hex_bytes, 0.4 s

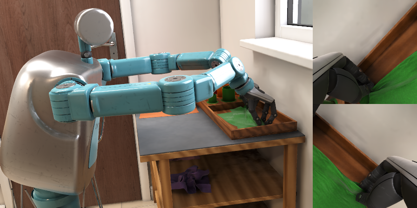R 323 413 1096, 0 100 0, 100 0 4, 0, tips 14 39 123, 22 51 126, 5 56 123. L 330 414 1281, 0 100 0, -100 0 -3, 0, tips 13 -48 121, 22 -50 126, 3 -58 124. Base. Camera 442, -2 28 96, 100 9 0

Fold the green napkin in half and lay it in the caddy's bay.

800800800800800800FFF7D76CB8948279418867FB86A824800800800800800800FFF7D695389B8216D487D80479282A800800800
